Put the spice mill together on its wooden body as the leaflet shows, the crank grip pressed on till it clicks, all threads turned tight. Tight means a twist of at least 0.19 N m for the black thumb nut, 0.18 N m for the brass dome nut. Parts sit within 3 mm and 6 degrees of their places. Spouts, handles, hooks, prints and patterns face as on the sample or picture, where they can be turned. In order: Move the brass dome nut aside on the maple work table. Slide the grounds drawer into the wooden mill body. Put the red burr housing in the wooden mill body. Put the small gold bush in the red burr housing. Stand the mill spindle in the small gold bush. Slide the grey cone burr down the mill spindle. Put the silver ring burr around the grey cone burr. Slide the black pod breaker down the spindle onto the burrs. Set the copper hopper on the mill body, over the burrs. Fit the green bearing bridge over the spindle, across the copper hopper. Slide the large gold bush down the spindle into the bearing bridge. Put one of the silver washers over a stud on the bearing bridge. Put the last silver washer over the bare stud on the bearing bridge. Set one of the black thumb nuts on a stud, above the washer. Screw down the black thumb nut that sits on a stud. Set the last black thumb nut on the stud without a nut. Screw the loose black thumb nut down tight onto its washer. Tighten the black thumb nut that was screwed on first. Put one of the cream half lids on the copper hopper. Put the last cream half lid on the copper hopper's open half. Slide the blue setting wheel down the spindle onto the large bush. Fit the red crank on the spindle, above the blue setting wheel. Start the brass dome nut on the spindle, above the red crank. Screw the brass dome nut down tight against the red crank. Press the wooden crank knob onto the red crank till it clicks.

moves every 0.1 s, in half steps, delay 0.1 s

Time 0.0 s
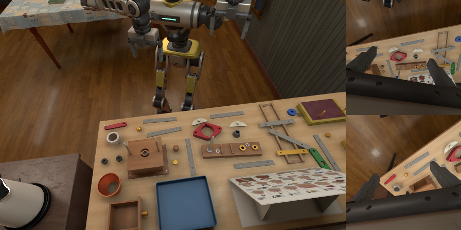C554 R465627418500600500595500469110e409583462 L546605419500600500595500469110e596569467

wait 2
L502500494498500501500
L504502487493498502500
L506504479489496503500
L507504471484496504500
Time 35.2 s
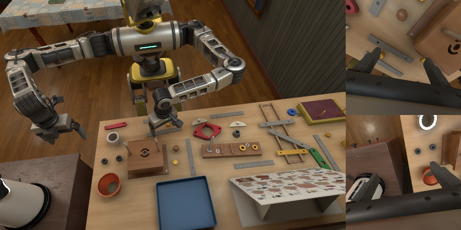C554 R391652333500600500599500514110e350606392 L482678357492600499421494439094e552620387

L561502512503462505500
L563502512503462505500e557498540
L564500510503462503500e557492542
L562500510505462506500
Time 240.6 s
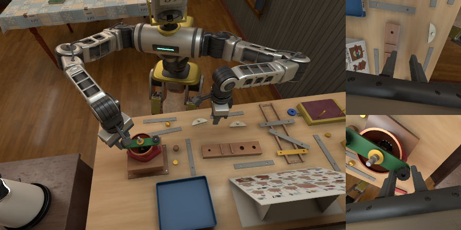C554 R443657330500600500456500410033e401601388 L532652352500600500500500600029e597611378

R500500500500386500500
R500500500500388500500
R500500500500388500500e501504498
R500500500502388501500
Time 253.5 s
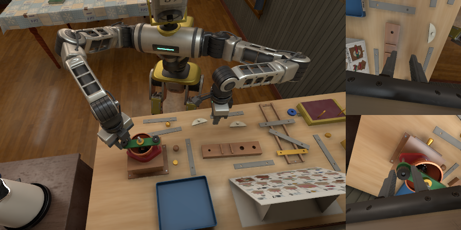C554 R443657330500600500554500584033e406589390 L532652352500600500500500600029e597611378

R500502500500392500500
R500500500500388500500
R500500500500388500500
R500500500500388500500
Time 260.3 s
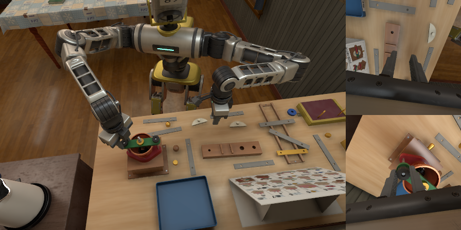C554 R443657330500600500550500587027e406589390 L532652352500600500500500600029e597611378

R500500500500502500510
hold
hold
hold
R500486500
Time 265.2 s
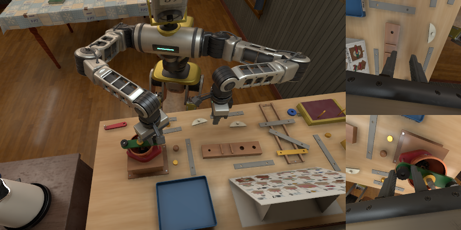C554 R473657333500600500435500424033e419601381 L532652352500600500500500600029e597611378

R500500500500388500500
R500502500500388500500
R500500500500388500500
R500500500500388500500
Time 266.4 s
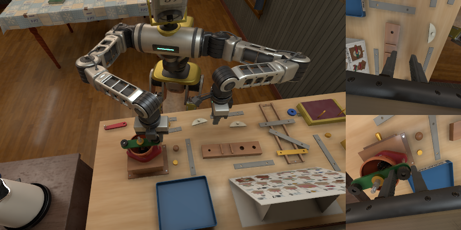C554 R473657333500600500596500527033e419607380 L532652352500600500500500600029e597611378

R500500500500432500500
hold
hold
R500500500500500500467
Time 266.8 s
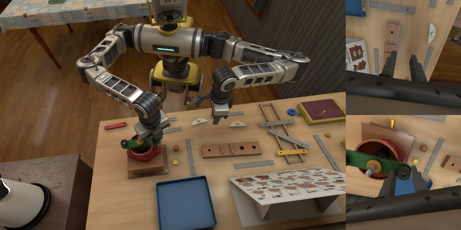C554 R473657333500600500584500555033e419608380 L532652352500600500500500600029e597611378

hold
hold
hold
R498500499500508500500
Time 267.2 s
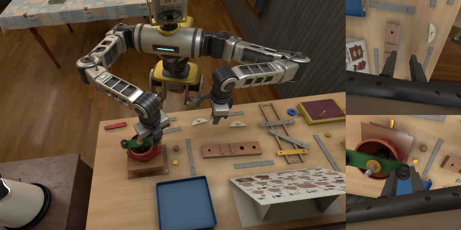C554 R473657333500600500584500555026e419608380 L532652352500600500500500600029e597611378

R498500499500546500500
R498500499500586500500
R498500499500606500500
R498500499500610500500
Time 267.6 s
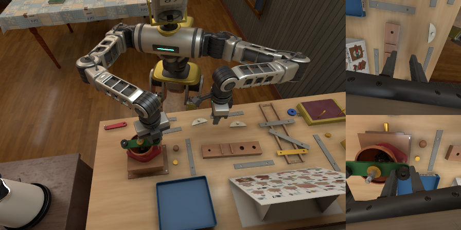C554 R473657333500600500598500518026e419607380 L532652352500600500500500600029e597611378

R498500499500612500500
R498500499500612500500e501486502
R498500499500612500500
R498500499500614500500
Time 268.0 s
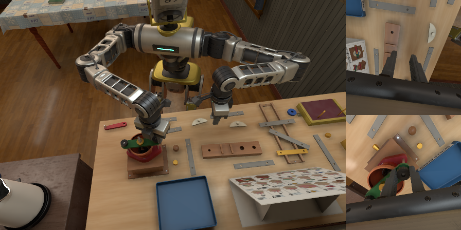C554 R473657333500600500582500443026e419605381 L532652352500600500500500600029e597612378

R498500499500616500500
R498500499500614500500
R500500500500612500500
R500500500500614500500
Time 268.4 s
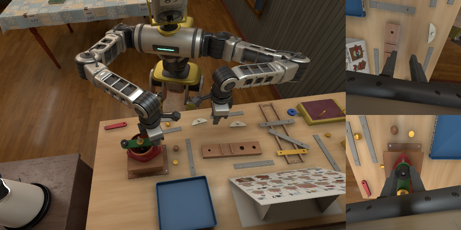C554 R473657333500600500506500400028e419603381 L532652352500600500500500600029e597612378

R500500500500614500500
R502500501500612500500
R500500500500614500500
R500500500500614500500e503484503
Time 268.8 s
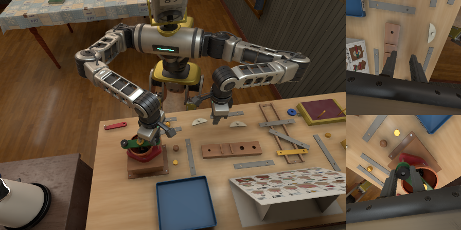C554 R473657333500600500440500420027e420601382 L532652352500600500500500600029e597612378

R501500498500614500500
R501500498500614500500
R499500498500612500500
R498500499500614500500
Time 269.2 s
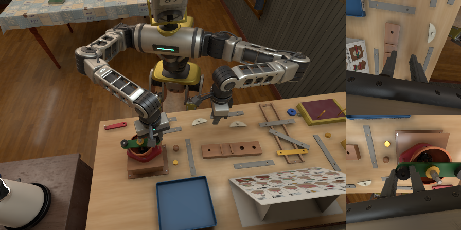C554 R473657333500600500401500487028e420599382 L532652352500600500500500600029e597611378

R498500499500614500500
R498500499500612500500e507478506
R498500499500614500500
R499498502500614500500
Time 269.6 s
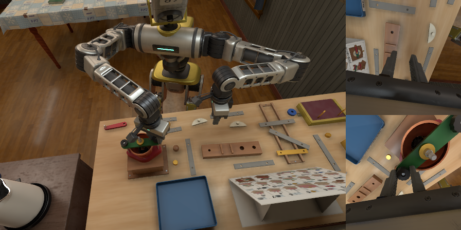C554 R473657333500600500422500563027e422595383 L532652352500600500500500600029e597611378

R499498502500614500500
R498500499500614500500
R498500499500612500500
R500500500500606500500
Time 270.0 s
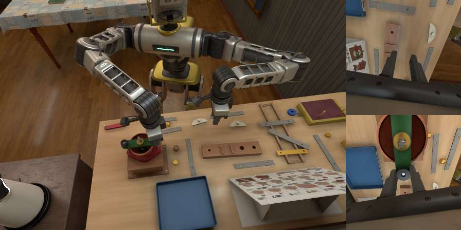C554 R473657333500600500490500600028e423592384 L532652352500600500500500600029e597611378

R502500501500570500500
hold
hold
hold
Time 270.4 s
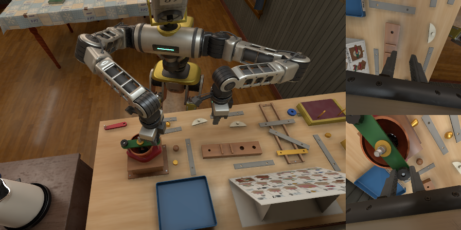C554 R473657333500600500529500596026e424590385 L532652352500600500500500600029e597611378

R500500500500504500510
hold
hold
hold
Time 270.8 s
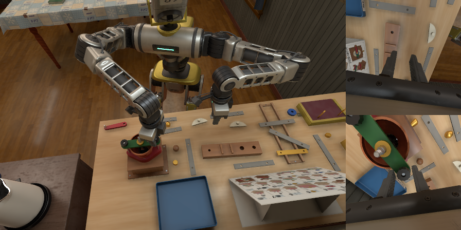C554 R473657333500600500530500595036e424590385 L532652352500600500500500600029e597611378

R500484500 L499504504502506501500
R500458500 L497510512506514502500
R490432505 L494516519508522502500
R473416515 L492522527509528505500
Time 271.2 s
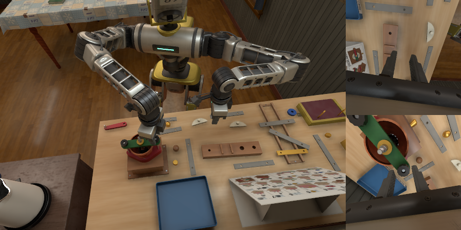C554 R472647334500600500531500595036e424587386 L531655355499600504512496599029e598612378

R448430528 L491526531511534505500
R423464542 L490526533510536507500
R406496549 L491526531510534507500
R402514550 L491526531510534507500
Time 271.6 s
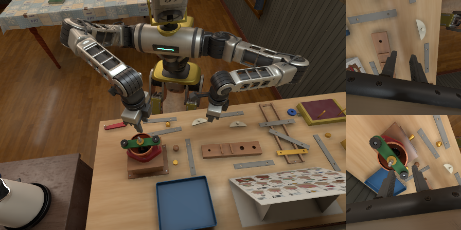C554 R455640343500600500530500595036e409580395 L529660361496599512537490592029e598615378

R404522551 L491526531510534507500
R406524551 L491526531510534509500
R404522551e421506562 L491526531509534511500e503506503
R404522551 L491526531509534511500
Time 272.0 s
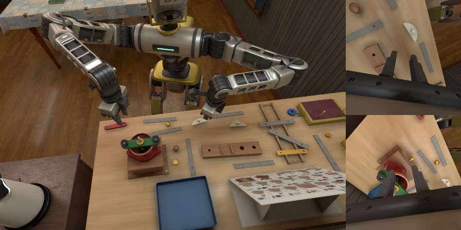C554 R437645353500600500530500595036e390581406 L527665367494598520557487581029e599617379

R404522551 L491526531509534511500
R404524551 L490526533509534511500
R411522549 L491526531509534513500
R421518543 L491524531509534513500
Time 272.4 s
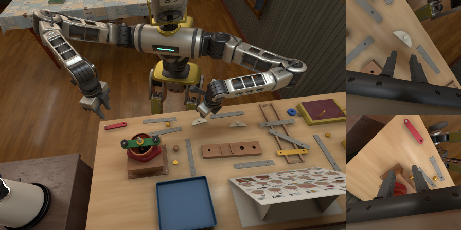C554 R417650363500600500531500595036e375587421 L525671374492596528577488563029e599620379

R438514534 L491526531508534515500
R456510522 L491526531508532515500
R475506514 L493528529508532515500
R490502505 L492530529508530515500
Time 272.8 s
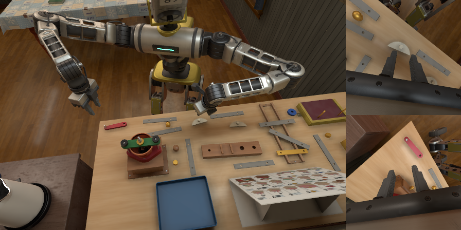C554 R407652369500600500530500595036e369591430 L523677380489593536591494542029e599623379

L493538525506526514500
L495546517503516509500
L498546508503508505500
L499534502
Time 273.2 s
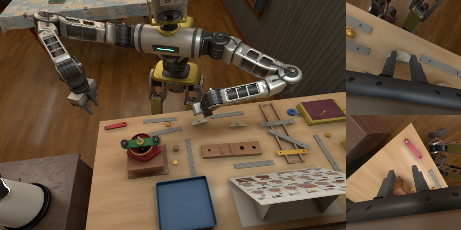C554 R407652369500600500530500595036e369591430 L522687384488590541596500529029e599627378

L500520500
Le497492497
L500502500
hold
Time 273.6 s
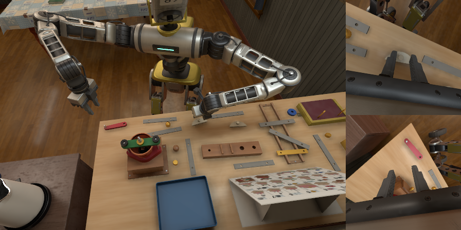C554 R407652369500600500531500595036e369591430 L522688384488590541596500529029e598627378

hold
L500522500
L500544500
L500552500
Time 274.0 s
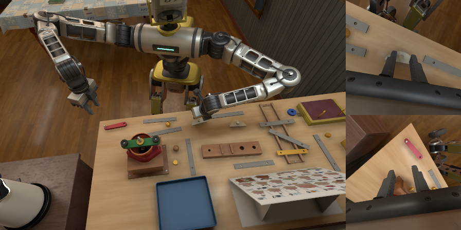C554 R407652369500600500530500595036e369591430 L522693384488590541596500529029e598629378

L502546501
L500534500
L500522500498500499500
L500510500
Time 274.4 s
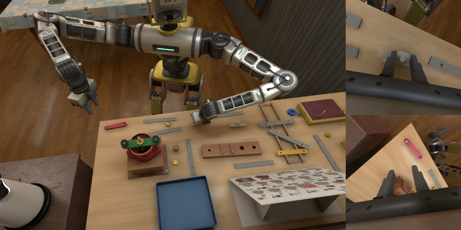C554 R407652369500600500530500595036e369591430 L522700384488591541596500529029e597632377

hold
L501500498
L501500498500500500471
hold
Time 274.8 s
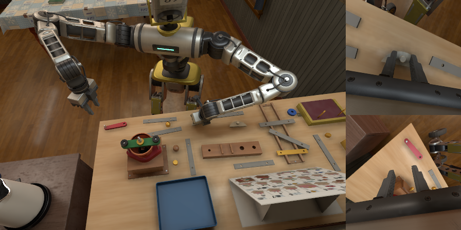C554 R407652369500600500530500595036e369591430 L522701384488591540596500529013e597632377

hold
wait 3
L500472500
L498442499500498500500
L492418493499490496500
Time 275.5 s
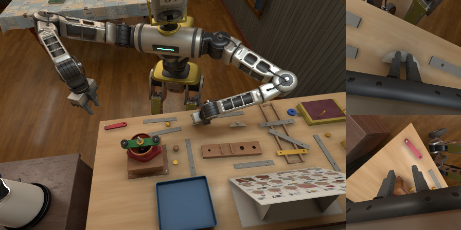C554 R407652369500600500530500595036e369591430 L522695384488591540595500530013e598630378

L484410485497482491500
L477420479496474486500
L474438476496468484500
L472452473494466486500
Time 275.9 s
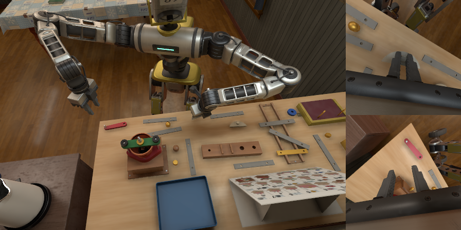C554 R407652369500600500531500595036e369591430 L518678380489593535588493546013e595624374

Re499500502 L472460473494466486500e474474474
L472468473494464486500e472472475
L472472473493464488500
L472474473493464489500
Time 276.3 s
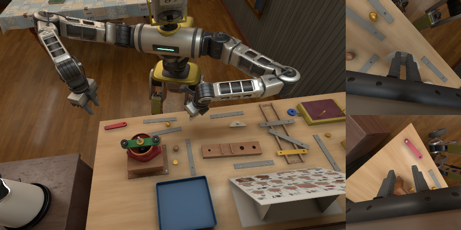C554 R407652369500600500530500595036e369591430 L513672375490595529575488565013e589619369

L472476473493464489500
L472478473493464489500
L472478473493464489500
L472478473491464489500
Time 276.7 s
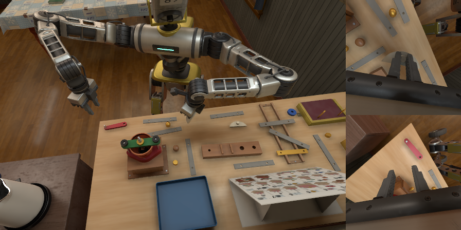C554 R407652369500600500530500595036e369591430 L506666369492598520551487585013e583615364

L472478473490464491500
L472478473492464493500
L472478473492464493500
L472476473492464493500
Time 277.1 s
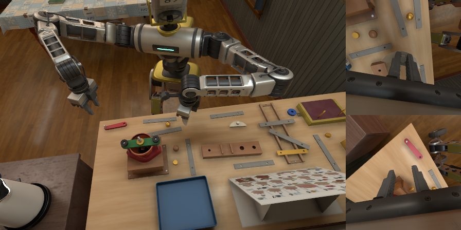C554 R407652369500600500530500595036e369591430 L501662364493599513529489595013e576611361

L472476473492462493500
L472478473491462495500
L474478474490464497500
L474478474490464497500e468470495
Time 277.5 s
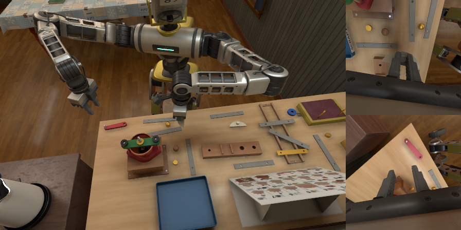C554 R407652369500600500530500595036e369591430 L494656357495600504498496600013e569606359

L472476473492462498500
L472476473492462498500
L473478471490464499500
L473478471490464499500
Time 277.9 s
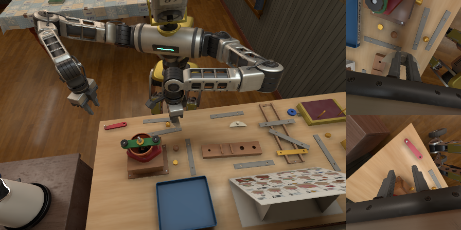C554 R407652369500600500530500595036e369591430 L489651351496600496471502596013e563601358

L472476473490464499500
L472476473489464501500
L472476473489462503500
L472476473491462503500
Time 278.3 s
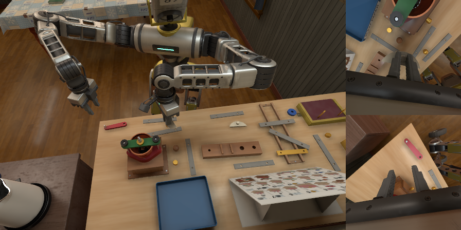C554 R407652369500600500530500595036e369591430 L483647346498599489449508586013e556596357

L472476473491464503500
L472476473489464503500
L474476474489464503500
L474476474488464505500
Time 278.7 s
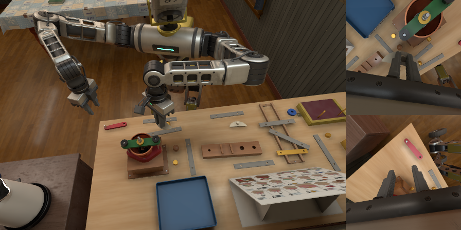C554 R407652369500600500530500595036e369591430 L478642341500598482427512568013e549592358

L472476473489464507500
L472478473489464507500
L472478473489464507500
L472480473488466507500
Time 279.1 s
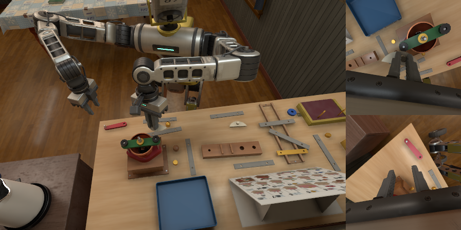C554 R407652369500600500530500595036e369591430 L471636334501596473410513541013e542589359

L472480473487466509500
L472482473488466511500
L472486473488464511500
L474492474488464511500
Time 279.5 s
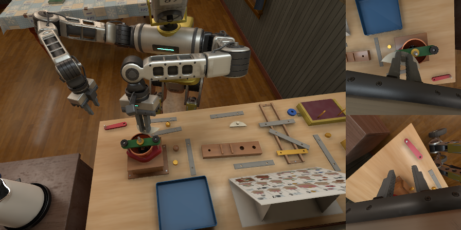C554 R407652369500600500530500595036e369591430 L465632328503594466402508516013e535587360

L472498475488466511500e466492509
L474518476488468511500
L477542479489472509500
L487566486494484507500
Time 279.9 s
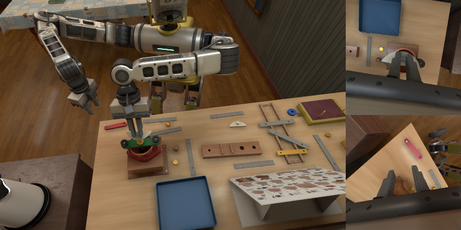C554 R407652369500600500530500595036e369591430 L460636323505591459400501492013e528588361

L495574494
L500564500
L500544500500500500500
L500528500
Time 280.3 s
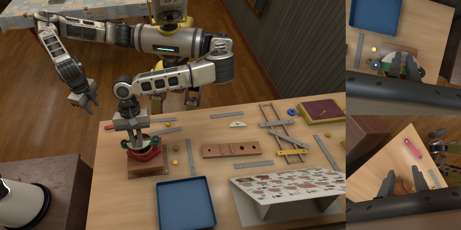C554 R407652369500600500530500595036e369591430 L459648323504591458401500489013e528593358

L499518502
hold
L500502500
hold
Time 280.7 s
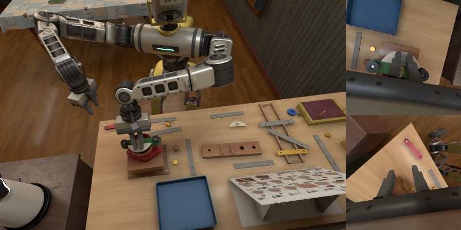C554 R407652369500600500530500595036e369591430 L459652323504591458401500489013e528594358

hold
L502510499
L504520499
L502522499
L501518498
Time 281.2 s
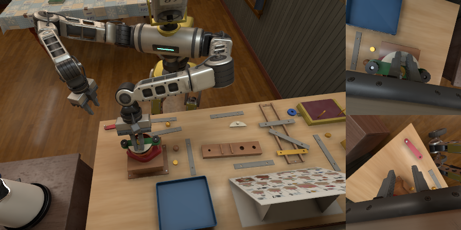C554 R407652369500600500530500595036e369591430 L460654322504591458401500489013e528596357

L499512502
L499508504
L499506504
L499508504
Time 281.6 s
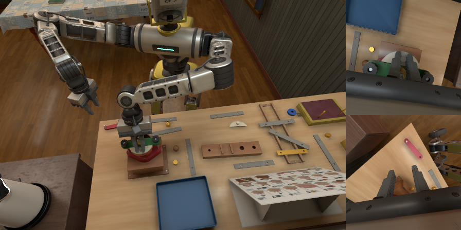C554 R407652369500600500530500595036e369591430 L460656323505591458401500489013e528597357

L499510502
L500508500
L501506498
hold
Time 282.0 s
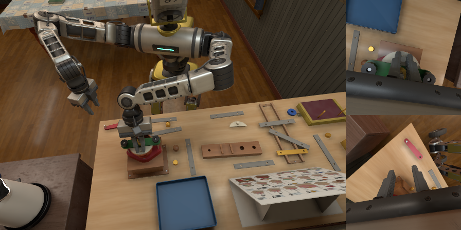C554 R407652369500600500530500595036e369591430 L460658323504591458401500489013e528597357

hold
L500504500500498500513
hold
L501504498500500500500
hold
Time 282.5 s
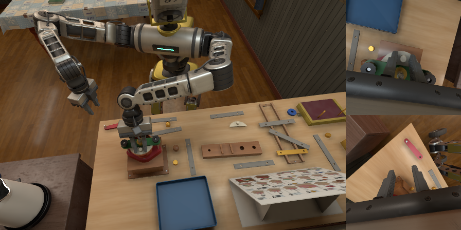C554 R407652369500600500530500595036e369591430 L460658323505591458401500489026e528597357

L501486498
L500458500
L513432506502500501500
L536422519506500500500
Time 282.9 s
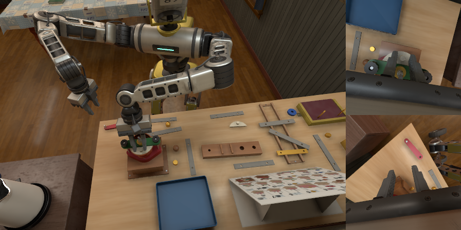C554 R407652369500600500530500595036e369591430 L461650323505591459401500489026e529594358

L564444531510502501500
L586484542515502500500
L597516547516502501504
L600530548516502501500
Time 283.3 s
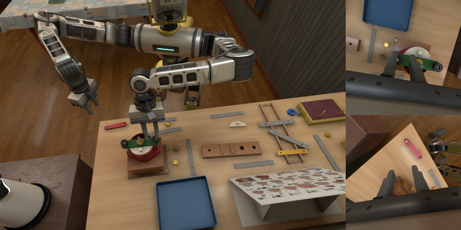C554 R407652369500600500530500595036e369591430 L477645331503594467400500490027e547591358

L600536550517502499500e601514511
L600538550519500499500e601518517
L598538550519500499500e600524523
L600538548518502501500e599528531
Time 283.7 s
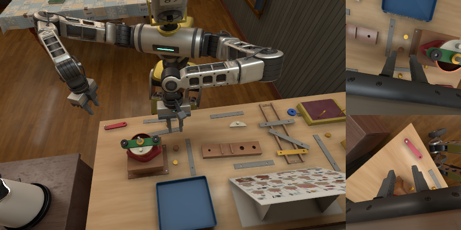C554 R407652369500600500530500595036e369591430 L498652342503598478400501491030e568595362

L600538550518502501500e599532540
L600536550516502501500
L598536550517502499500
L598534548517502499500
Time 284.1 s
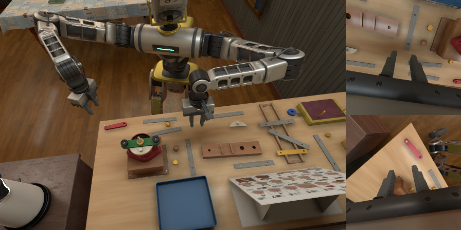C554 R407652369500600500530500595036e369591430 L522661353501600492400501493030e589602372

L598534548519502499500
L600534550518502501500
L600534550516502501500
L598534548516502501500
